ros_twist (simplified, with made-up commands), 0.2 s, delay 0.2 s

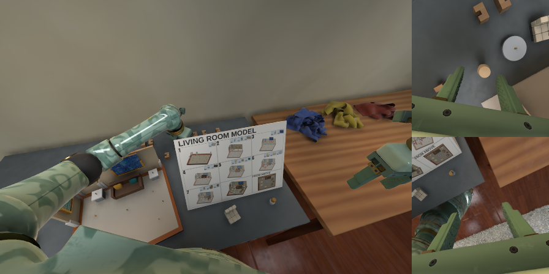R 338 -334 321, -1 -1 -100, 20 -98 1, 70. L 541 206 103, 27 -8 -96, -28 -96 0, 53. Base. Head 12 49. Camera 119 15 649, 65 13 -75, 20 -98 0

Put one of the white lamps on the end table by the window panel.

right_twist: {linear: {x: 0.000, y: 0.000, z: 0.000}, angular: {x: 0.00, y: 0.00, z: 0.00}}
right_gripper: {position: 0.070}
left_twist: {linear: {x: 0.000, y: -0.003, z: -0.003}, angular: {x: 0.00, y: 0.00, z: 0.00}}
left_gripper: {position: 0.053}
cmd_vel: {linear: {x: 0.000, y: 0.000}, angular: {z: 0.00}}
head: {pan: 0.00, tilt: 0.00}
